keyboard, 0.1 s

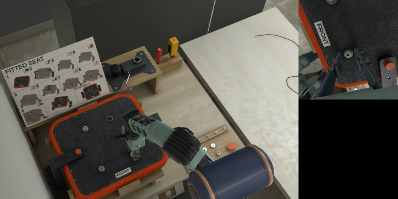R -20 1610 753, 0 100 0, -47 0 89, 36. Base. Camera 1865, 3 84 54, 100 -3 0

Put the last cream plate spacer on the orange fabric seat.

> d2 r12 w1
